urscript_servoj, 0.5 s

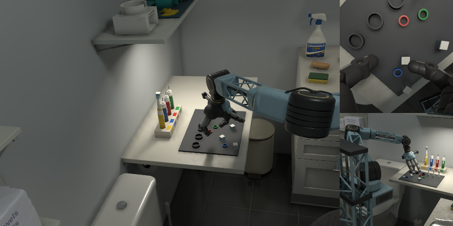R joints -74 71 -84 110 73 64 82, 687 186 913, 19 -15 -97, -44 -90 5, 50, tips 0 -44 171, 30 125 157, 0 29 160, -30 125 157. Torso joints 471. Base. Camera 35 1268 1800, 55 -65 -52, -81 -58 -12
servoj([-1.2871, 1.2450, -1.4602, 1.9201, 1.2742, 1.1171, 1.4397])
rq_move(171)
set_thumb([0.000, -0.044, 0.171])
set_index([0.030, 0.125, 0.157])
set_middle([0.000, 0.029, 0.160])
set_ring([-0.030, 0.125, 0.157])
set_torso([0.471])
set_base([0.000, 0.000, 0.0000])

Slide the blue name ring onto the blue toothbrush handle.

servoj([-1.3736, 1.2563, -1.4537, 2.0145, 1.3040, 1.0963, 1.4335])
rq_move(192)
set_thumb([0.000, -0.036, 0.162])
set_index([0.030, 0.123, 0.159])
set_middle([0.000, 0.024, 0.159])
set_ring([-0.030, 0.123, 0.158])
